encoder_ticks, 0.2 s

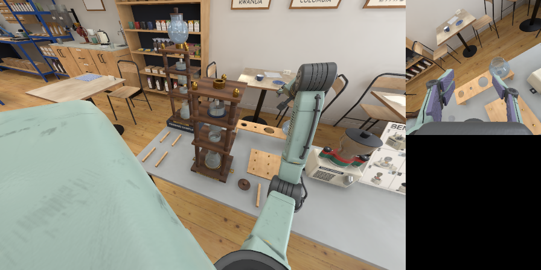R joints -4 63 -15 103 18 -110 41, 848 207 343, 73 29 -61, 4 -92 -39, 78. Torso joints 619. Base. Head 48 42. Camera 213 62 616, 50 55 -67, 74 -67 0
2003,2763,1873,3224,2251,793,2510,78,619,0,0,2048,2591,2524

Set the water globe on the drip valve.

1968,2766,1937,3161,2225,791,2648,78,619,0,0,2048,2589,2524
